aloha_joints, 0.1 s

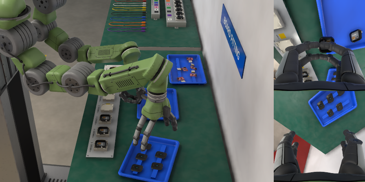R joints 20 33 58 27 105 164 36, 596 -383 1052, 0 0 -100, 65 76 0, 126, tips 18 -74 147, 18 74 147, -18 74 147, -18 -74 147. L joints -20 -23 74 57 131 133 -38, 461 62 866, 4 -1 -100, 99 -15 5, 0, tips 18 7 130, 18 -7 130, -18 -5 130, -18 7 129. Torso joints 707. Base. Camera 653 -1370 1883, -10 83 -55, 99 12 0
[-0.344, -0.396, 1.284, 0.991, 2.289, 2.313, -0.655, 0.00, 0.018, 0.007, 0.130, 0.018, -0.007, 0.130, -0.018, -0.005, 0.130, -0.018, 0.007, 0.129, 0.345, 0.577, 1.017, 0.471, 1.839, 2.868, 0.633, 1.00, 0.018, -0.074, 0.147, 0.018, 0.074, 0.147, -0.018, 0.074, 0.147, -0.018, -0.074, 0.147, 0.707, 0.000, 0.000, 0.000]

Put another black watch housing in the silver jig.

[-0.380, -0.438, 1.249, 1.099, 2.228, 2.366, -0.306, 0.00, 0.018, 0.003, 0.127, 0.018, 0.000, 0.126, -0.018, 0.001, 0.126, -0.018, 0.001, 0.126, 0.345, 0.577, 1.017, 0.473, 1.839, 2.867, 0.633, 1.00, 0.018, -0.074, 0.147, 0.018, 0.074, 0.147, -0.018, 0.074, 0.147, -0.018, -0.074, 0.147, 0.707, 0.000, 0.000, 0.000]
